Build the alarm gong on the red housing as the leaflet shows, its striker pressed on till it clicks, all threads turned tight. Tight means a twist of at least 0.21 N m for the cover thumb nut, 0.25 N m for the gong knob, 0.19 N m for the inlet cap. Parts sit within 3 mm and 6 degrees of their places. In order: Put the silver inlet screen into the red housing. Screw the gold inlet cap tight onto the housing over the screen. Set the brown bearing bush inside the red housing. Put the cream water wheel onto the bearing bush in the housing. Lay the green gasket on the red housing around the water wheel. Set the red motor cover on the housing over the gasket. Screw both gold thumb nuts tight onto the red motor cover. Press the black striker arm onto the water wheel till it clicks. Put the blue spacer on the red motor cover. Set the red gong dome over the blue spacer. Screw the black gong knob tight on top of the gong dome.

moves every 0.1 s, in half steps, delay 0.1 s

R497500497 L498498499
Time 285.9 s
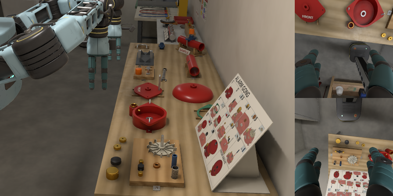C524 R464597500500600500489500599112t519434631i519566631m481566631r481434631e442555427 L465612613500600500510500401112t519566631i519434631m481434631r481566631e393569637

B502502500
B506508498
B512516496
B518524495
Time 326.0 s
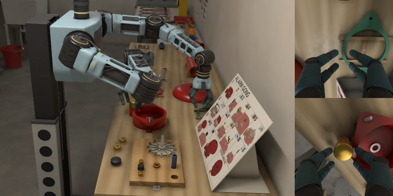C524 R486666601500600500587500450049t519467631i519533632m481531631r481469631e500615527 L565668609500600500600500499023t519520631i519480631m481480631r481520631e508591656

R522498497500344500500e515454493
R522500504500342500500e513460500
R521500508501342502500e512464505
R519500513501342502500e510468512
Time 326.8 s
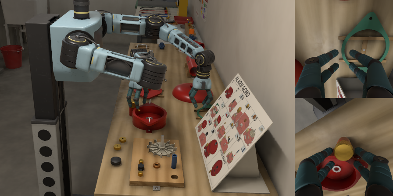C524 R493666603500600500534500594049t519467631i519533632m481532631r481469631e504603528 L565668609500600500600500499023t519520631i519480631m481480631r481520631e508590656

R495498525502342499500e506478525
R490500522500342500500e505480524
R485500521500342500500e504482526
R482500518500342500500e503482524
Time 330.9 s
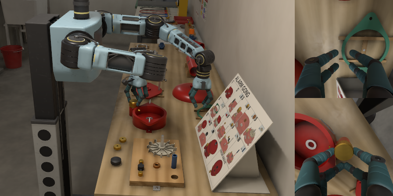C524 R492666608500600500433500574034t519475631i519525631m481506625r481495625e506598535 L565668609500600500600500499023t519520631i519480631m481480631r481520631e508591657

R505498475499658498500
R501498475499658498500
R494498475500658500500
R491500476500658500500
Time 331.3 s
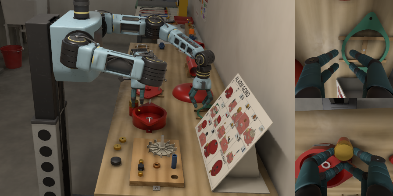C524 R493666604500600500514500599034t519475631i519525631m481506625r481495625e505601530 L565668609500600500600500499023t519520631i519480631m481480631r481520631e508591656

R485500479500660500500e491526478
R482498482500660500500e490526482
R477498486500658500500e490528488
R476498490501658502500e489534491
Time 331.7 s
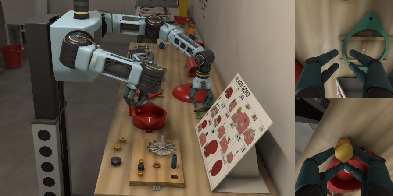C524 R491666601500600500585499552034t519475631i519525631m481506625r481495625e503606526 L565668609500600500600500499023t519520631i519480631m481480631r481520631e508590656

R474498497501658502500e487538500
R473500502500658500500e487540504
R475498508500658500500e486540510
R478498511500652500500
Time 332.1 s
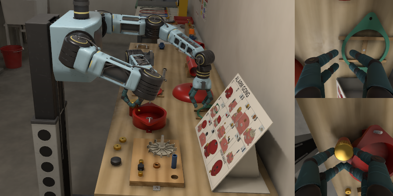C524 R487667601500600500595500468034t519475631i519525631m481506625r481495625e501611526 L565668609500600500600500499023t519520631i519480631m481480631r481520631e508591656

R484498509500610500500
R491498505500564500500
hold
hold
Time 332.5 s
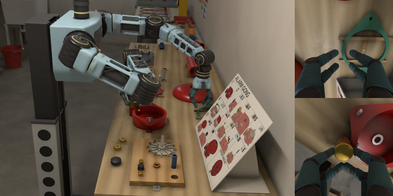C524 R485667602500600500562500421034t519475631i519525631m481506625r481495625e499617528 L565668609500600500600500499023t519520631i519480631m481480631r481520631e508591656

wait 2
Rt500512497i500481494m500494497r500506497
Rt500499500i500499500m500499500r500499500
Rt500498500i500502500m500502500r500498500
Rt500497500i500504500m500504500r500496500
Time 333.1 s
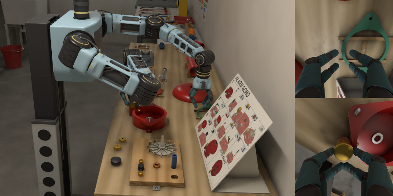C524 R485666602500600500560500420037t519473631i519526631m481506625r481493625e499617528 L565668609500600500600500499023t519520631i519480631m481480631r481520631e508591656

Rt500493500i500508500m500516503r500485503
Rt500492500m500519505r500481505
Rt500496500i500503500m500518505r500482505
Rt500501500m500512503r500487503
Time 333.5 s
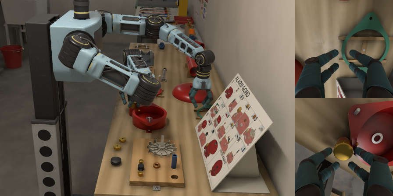C524 R485666602500600500560500420051t519465631i519533631m481521629r481479629e499617528 L565668609500600500600500499023t519520631i519480631m481480631r481520631e508591656

R501500498500474500500t500503500m500508501
R506500492500430500500r500495501
R512500490500388500500
R517500488500364500500e515458487
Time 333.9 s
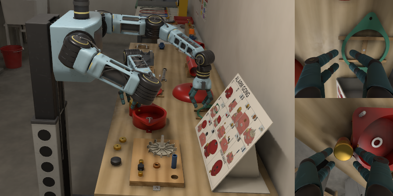C524 R485666601500600500575500434049t519468631i519533631m481531631r481469631e500616527 L565668609500600500600500499023t519520631i519480631m481480631r481520631e508591656

R520500492500354500500r500499500e515456487
R522498496500352500500e514456492
R521498502500350500500e512460498
R521498506500350500500e511464503
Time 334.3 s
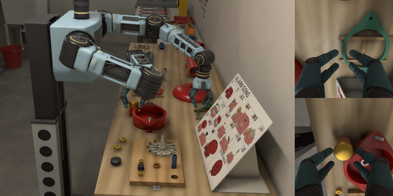C524 R489667600500600500600500507049t519468631i519533631m481531631r481468631e502610525 L565668609500600500600500499023t519520631i519480631m481480631r481520631e508591656

R519500513500350500500e510470512
R515498516500350500500e510470518
R512498519500350500500e508474520
R508498520500350500500e508474520
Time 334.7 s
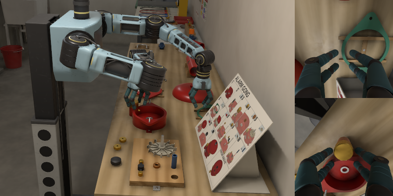C524 R492666602500600500562500579049t519468631i519533631m481531631r481468631e504604527 L565668609500600500600500499023t519520631i519480631m481480631r481520631e508591656

R504498522500350500500e507476523
R499500523500348500500e506478527
R494500523500348500500e506478525
R488500522500350500500
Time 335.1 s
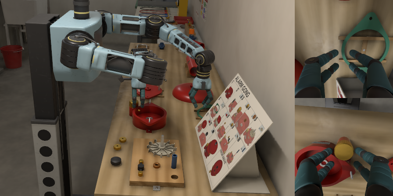C524 R493666606500600500483500599049t519468631i519533631m481531631r481468631e505600531 L565668609500600500600500499023t519520631i519480631m481480631r481520631e508590656

R488498516500374500500
R490498509500420500500
hold
R496500501
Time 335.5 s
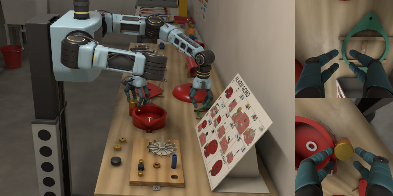C524 R492666608500600500427500569049t519468631i519533631m481531631r481468631e506598535 L565668609500600500600500499023t519520631i519480631m481480631r481520631e508591656

R498500501500496500500
hold
hold
hold
Rt500506500i500494500m500495501r500506500
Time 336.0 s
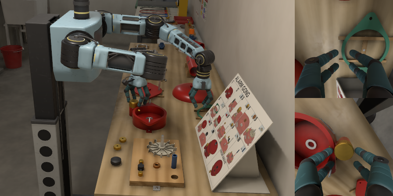C524 R492667608500600500425500566049t519468631i519533631m481531631r481468631e506598535 L565668609500600500600500499023t519520631i519480631m481480631r481520631e508591656

Rt500512500i500488500m500489501r500512500
Rt500512500i500487500m500488500r500512500
Rt500503500i500494500r500509500
Rt500508498i500486496m500491497r500509497
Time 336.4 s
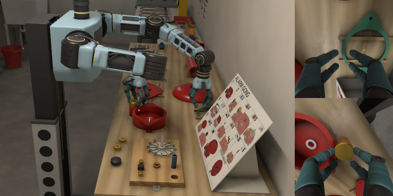C524 R492666608500600500425500566037t519474632i519528632m481522631r481478631e506598535 L565668609500600500600500499023t519520631i519480631m481480631r481520631e508591656

Rt500516494i500474490m500482492r500518492
R498500499500506500500t500522491i500466484m500475487r500525486
R501498496500530500500i500467485m500481490r500519489
R503496491500560500500t500525491i500464484m500487493r500513493
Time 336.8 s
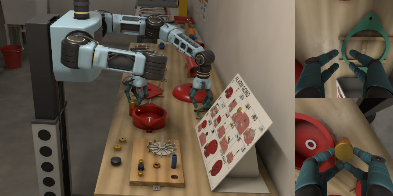C524 R492667608500600500426500568035t519475631i519526631m481506625r481494625e506598535 L565668609500600500600500499023t519520631i519480631m481480631r481520631e508591657

R505496488500584500500r500512494
R506496486500594500500m500488494
R504496484499598498500e499504482
R502496485499598498500
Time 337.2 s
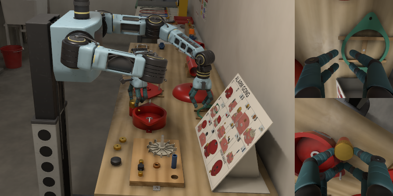C524 R493667607499600500462500592035t518475631i519526631m481506625r481495625e505600533 L565668609500600500600500499023t519520631i519480631m481480631r481520631e508590657

R499496484500598500500
R497496484500598500500
R495496485500598500500
R493496485500596500500
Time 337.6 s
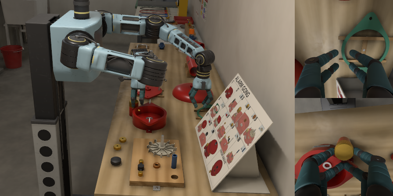C524 R493667604500600500515500599035t518475631i519526631m481506625r481495625e505601530 L565668609500600500600500499023t519520631i519480631m481480631r481520631e508590657

R492496488500582500500
R493496492500566500500
R494496493500554500500
R494496493500546500500
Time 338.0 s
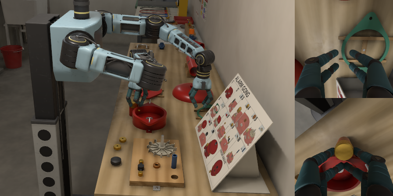C524 R492667602500600500556500583035t518475631i519526631m481506625r481495625e504604527 L565668609500600500600500499023t519520631i519480631m481480631r481520631e508590657

R494496495501544502500
R494496495501544502500e498502494
R493496496501544502500
R493496496500544500500
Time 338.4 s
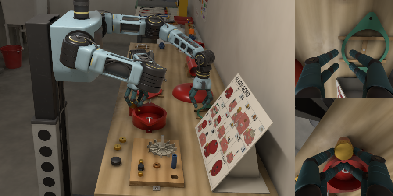C524 R492667601500600500575500566035t518475631i519526631m481506625r481495625e503605526 L565668609500600500600500499023t519520631i519480631m481480631r481520631e508590656

R493496498500536500500
R496496499500528500500
R498500501500496500500
R499500502
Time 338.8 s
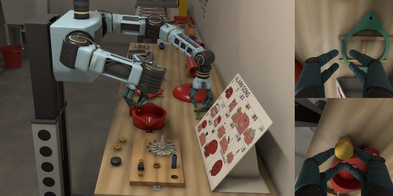C524 R491667600500600500586500551034t518475631i519526631m481506625r481495625e503606526 L565668609500600500600500499023t519520631i519480631m481480631r481520631e508590656

hold
hold
hold
R494498502500512500500
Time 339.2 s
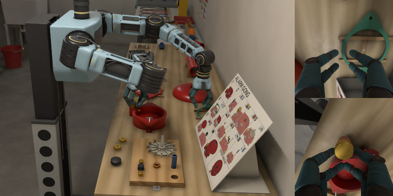C524 R491667600500600500583500556034t518475631i519526631m481506625r481495625e503606526 L565668609500600500600500499023t519520631i519480631m481480631r481520631e508590656

R494498502500524500500
R494498502500524500500
hold
hold
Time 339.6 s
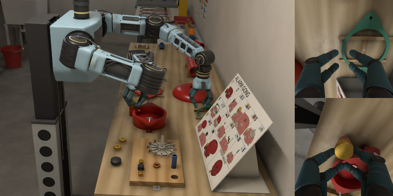C524 R491667600500600500588500548034t518475631i519526631m481506625r481495625e503606526 L565668609500600500600500499023t519520631i519480631m481480631r481520631e508590656

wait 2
R498500501500500500500
Ri499464484
Rt501524491i499464484
Ri499464484
R498500501500500500500i498464484
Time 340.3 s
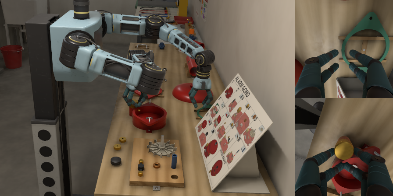C524 R491667600501600500588499547034t518475631i519526631m481506625r481495625e503606525 L565668609500600500600500499023t519520631i519480631m481480631r481520631e508590656

Ri498464484
Ri498464484
hold
Rt501523492i500466485m500489494r500511494
Rt501511497i500483495m500496497r500504497
Rt500499500i500501500m500502500r500498500
Rt500498500i500502500m500505500r500495500
Rt500496500i500504500m500506501r500494501
Rt500491500i500509500m500518504r500482504
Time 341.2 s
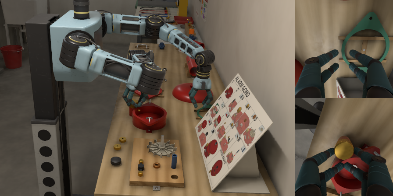C524 R491667600501600500588499547038t518473631i519528632m481508625r481492625e503606525 L565668609500600500600500499023t519520631i519480631m481480631r481520631e508590656

Rt501490500m500520505r500480505
Rt501496500i500503499m500518504r500482504
Rt500501500m500512502r500488502
R498494501i500498500m500507501r500493501
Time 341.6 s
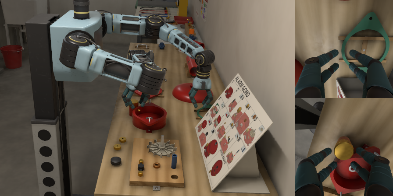C524 R491667600500600500588500547054t518464631i519535631m481526630r481474630e503606525 L565668609500600500600500499023t519520631i519480631m481480631r481520631e508590656

R496484501500502500500i500499500r500496501
R497476503501504502500t500501500
R497470503
R498466501
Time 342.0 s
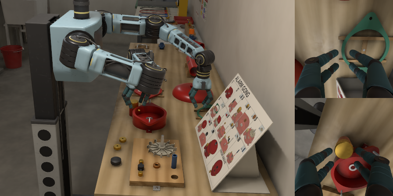C524 R491665600500600500589500546050t518467631i519533631m481533631r481467631e503606526 L565668609500600500600500499023t519520631i519480631m481480631r481520631e508590656

R498466499
R499472498
R498482501
R498492501
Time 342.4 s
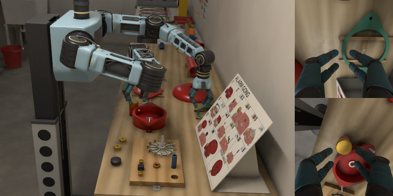C524 R491660601500600500589500546050t518467631i519533631m481533631r481467631e504604525 L565668609500600500600500499023t519520631i519480631m481480631r481520631e508590656

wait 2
Rt500499500
Rt500494502i500506502m500506502r500495502
Rt500483503i500517503m500517503r500484503
Rt500474501i500526501m500527501r500474501
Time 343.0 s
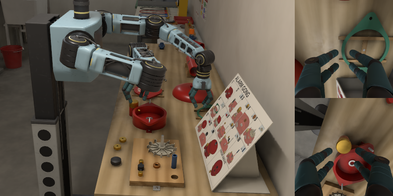C524 R491659601500600500589500546053t518465632i519534631m481534631r481466631e504604526 L565668609500600500600500499023t519520631i519480631m481480631r481520631e508590656

Rt500474498i500527498m500527499r500473498
hold
hold
hold
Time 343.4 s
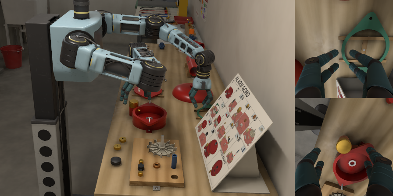C524 R491659601500600500589500546110t518436632i519562632m481562632r481438632e504604526 L565668609500600500600500499023t519520631i519480631m481480631r481520631e508590656

hold
R505494474499492498500t501507500i500493500m500494500r500507500
R513490446499484498500t501512500i500488500m500489500r500512500
R524484407499472498500t500511500i500488500r500512500
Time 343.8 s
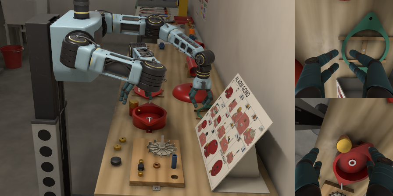C524 R491659599500600500588500547108t519438632i519562631m481562632r481438631e504603525 L565668609500600500600500499023t519520631i519480631m481480631r481520631e508590656

R532480378500462500500t500511499i500489499m500490499r500511499
R536478357500456500500t500511500i500489500m500490500r500511500
R538476349499454498500t500511495i500489495m500490500r500512494
R537478347498454499500t500512487i500488488m500489493r500513488e409462356
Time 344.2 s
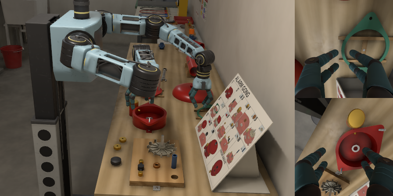C524 R496656580500600501577499564078t519453631i519548631m481550632r481452631e498600507 L565668609500600500600500499023t519520631i519480631m481480631r481520631e508590657

R539480346498454499500t500516482i500483482m500490488r500517482e396460371
R539486346498454499500t500514485i500485485m500484482r500514485
R539490346498452499500t500510490i500489489m500486485r500510489
R539494344498452499500t500503496i500496495m500489488r500504495
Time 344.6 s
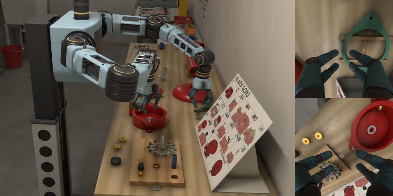C524 R503653555501600501558498581042t519472613i519530615m481534619r481471614e482594484 L565668609500600500600500499023t519520631i519480631m481480631r481520631e508591657

R539496344498452499500t500502498i500498497m500496495r500502497
R540498344498452499500i500498498m500498497r500502498
R541498346495454497500i500498499m500498499r500502499
R541498346495454497500t500505498i500492497m500492497r500507497
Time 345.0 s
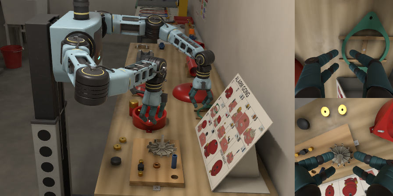C524 R509652530501600501534498594035t519475610i519526610m481526611r481474610e462592472 L565668609500600500600500499023t519520631i519480631m481480631r481520631e508591657

R540502348495454497500t500502499i500497499m500497499r500503499
R536522357498456499500t500499500i500501500m500500499r500499500
R531546376498462499500t500498501i500503500
R521564412498474499500m500502500
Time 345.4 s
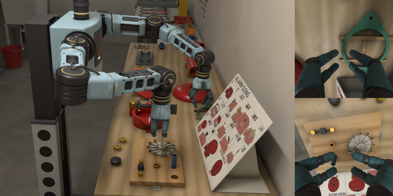C524 R516654507502600501510499599031t519476609i519523609m481523609r481477609e449591468 L565668609500600500600500499023t519520631i519480631m481480631r481520631e508591657

R510568451i500501500
R502550480
R499528496498498499500
hold
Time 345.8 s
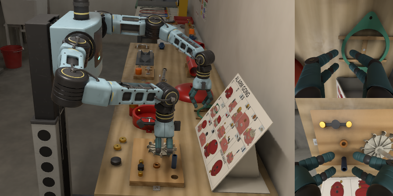C524 R518664498502600501502499600033t519475610i519525609m481524609r481475609e447592468 L565668609500600500600500499023t519520631i519480631m481480631r481520631e508591657

hold
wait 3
R499496504
hold
R499496504
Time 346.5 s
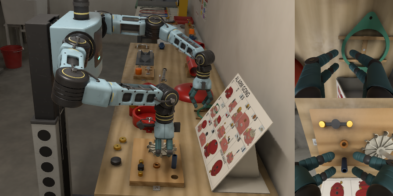C524 R518665498503600500501500600033t519475610i519525609m481524609r481475609e448592468 L565668609500600500600500499023t519520631i519480631m481480631r481520631e508591657

hold
hold
R499520502
R498542501
R498564501e520508504
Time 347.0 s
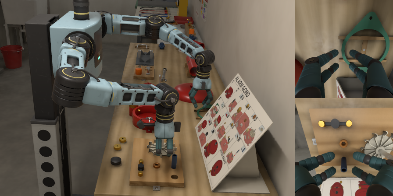C524 R518665498503600500501500600033t519475610i519525609m481524609r481475609e448592468 L565668609500600500600500499023t519520631i519480631m481480631r481520631e508591657

R496574499e525508505
R496566499
R496552499
R496530501
